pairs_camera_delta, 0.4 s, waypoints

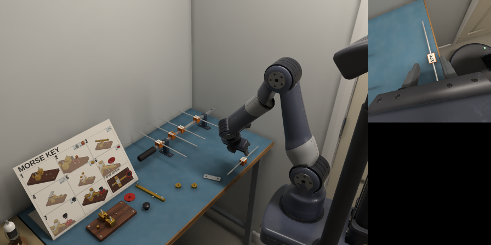R 256 128 1473, 38 46 80, 76 34 -55, 49. Base. Camera 994, -2 -84 -54

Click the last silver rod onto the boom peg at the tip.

position x=+17 y=+32 z=+37 rotation rx=+0.3 ry=+0.2 rz=+0.5 grip=-5 | base forward=+0 left=+0 turn_left=+0.0
